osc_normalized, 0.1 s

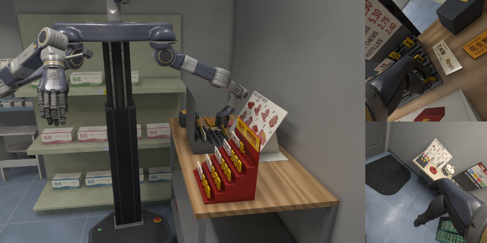R 532 -191 415, 0 0 -100, 100 0 0, 96, tips 15 -12 123, 21 106 124, 4 106 125, -13 107 122, -28 104 102. L -85 604 60, 1 9 -100, 12 99 9, 12, tips 15 -33 124, 23 -60 125, 6 -61 125, -10 -40 66, -21 -39 60. Base. Camera 1415 -48 700, -91 24 -35, 25 97 1

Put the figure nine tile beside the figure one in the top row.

[0.000, 0.000, 0.000, 0.000, 0.000, 0.000, -1.00, 0.000, 0.000, 0.000, 0.000, 0.000, 0.000, 0.000, 0.000, 0.000, 0.000, 0.000, 0.000, 0.000, 0.000, 0.000, -0.001, 0.001, -0.003, 0.000, 0.000, 0.000, 0.86, 0.000, 0.007, 0.001, 0.000, 0.000, 0.000, 0.000, 0.000, 0.000, 0.000, 0.000, 0.000, 0.000, 0.000, 0.000, 0.000, 0.000, 0.000]
